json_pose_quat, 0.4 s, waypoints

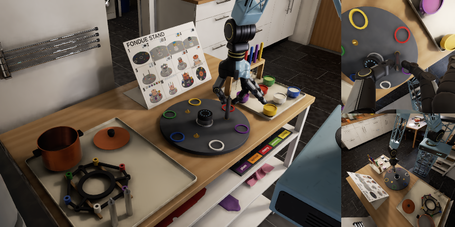R 554 -252 110, 0 0 -100, -78 -63 0, 18, tips 0 -23 176, 30 125 157, 0 18 178, -30 125 157. Camera 71 637 727, 55 -61 -57, -74 -67 0
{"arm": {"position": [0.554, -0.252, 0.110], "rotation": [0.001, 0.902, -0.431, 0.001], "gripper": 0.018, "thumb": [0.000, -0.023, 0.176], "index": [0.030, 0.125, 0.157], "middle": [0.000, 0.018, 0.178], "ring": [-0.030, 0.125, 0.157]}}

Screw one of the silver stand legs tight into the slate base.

{"arm": {"position": [0.552, -0.252, 0.110], "rotation": [0.001, 0.871, -0.491, 0.001], "gripper": 0.008, "thumb": [0.000, -0.016, 0.174], "index": [0.030, 0.124, 0.157], "middle": [0.000, 0.011, 0.176], "ring": [-0.030, 0.123, 0.157]}}
